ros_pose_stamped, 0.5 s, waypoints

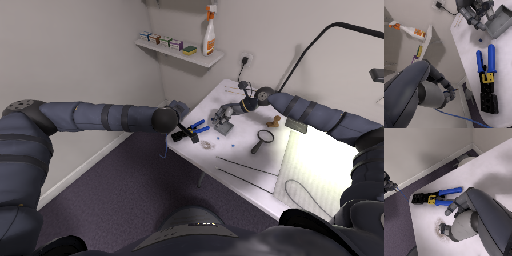R 504 -159 860, -43 66 -62, 90 23 -38, 9, tips 15 30 124, 15 63 125, 6 44 74, -10 40 66, -21 39 59. L 515 15 894, 38 23 -89, -78 61 -17, 0, tips 16 -39 124, 17 -52 126, 6 -44 64, -10 -43 57, -22 -42 52. Base. Head -6 52. Camera 125 -8 1319, 62 -6 -78, -10 -100 0
right_pose: {position: {x: 0.5040, y: -0.1592, z: 0.8604}, orientation: {x: -0.612, y: -0.660, z: -0.105, w: 0.422}}
right_gripper: {position: 0.0086}
right_thumb: {thumb_x: 0.0153, thumb_y: 0.0299, thumb_z: 0.1242}
right_index: {index_x: 0.0151, index_y: 0.0633, index_z: 0.1255}
right_middle: {middle_x: 0.0063, middle_y: 0.0437, middle_z: 0.0739}
right_ring: {ring_x: -0.0103, ring_y: 0.0402, ring_z: 0.0656}
right_little: {little_x: -0.0212, little_y: 0.0391, little_z: 0.0593}
left_pose: {position: {x: 0.5149, y: 0.0151, z: 0.8938}, orientation: {x: -0.444, y: 0.866, z: 0.018, w: 0.229}}
left_gripper: {position: 0.0000}
left_thumb: {thumb_x: 0.0157, thumb_y: -0.0393, thumb_z: 0.1242}
left_index: {index_x: 0.0168, index_y: -0.0522, index_z: 0.1256}
left_middle: {middle_x: 0.0065, middle_y: -0.0441, middle_z: 0.0644}
left_ring: {ring_x: -0.0097, ring_y: -0.0426, ring_z: 0.0573}
left_little: {little_x: -0.0216, little_y: -0.0417, little_z: 0.0516}
base: {forward: 0.0000, left: 0.0000, turn_left: 0.000}
head: {pan: -0.099, tilt: 0.901}

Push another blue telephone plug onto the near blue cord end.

right_pose: {position: {x: 0.5359, y: -0.0863, z: 0.8705}, orientation: {x: -0.550, y: -0.600, z: -0.078, w: 0.576}}
right_thumb: {thumb_x: 0.0153, thumb_y: 0.0296, thumb_z: 0.1242}
right_index: {index_x: 0.0154, index_y: 0.0626, index_z: 0.1254}
right_middle: {middle_x: 0.0061, middle_y: 0.0438, middle_z: 0.0736}
right_ring: {ring_x: -0.0103, ring_y: 0.0400, ring_z: 0.0655}
right_little: {little_x: -0.0212, little_y: 0.0396, little_z: 0.0589}
left_pose: {position: {x: 0.5149, y: 0.0152, z: 0.8937}, orientation: {x: -0.444, y: 0.866, z: 0.018, w: 0.229}}
left_thumb: {thumb_x: 0.0158, thumb_y: -0.0472, thumb_z: 0.1222}
left_index: {index_x: 0.0178, index_y: -0.0442, index_z: 0.1236}
left_middle: {middle_x: 0.0064, middle_y: -0.0441, middle_z: 0.0644}
left_ring: {ring_x: -0.0098, ring_y: -0.0426, ring_z: 0.0574}
left_little: {little_x: -0.0213, little_y: -0.0417, little_z: 0.0516}
base: {forward: 0.0001, left: 0.0000, turn_left: 0.000}
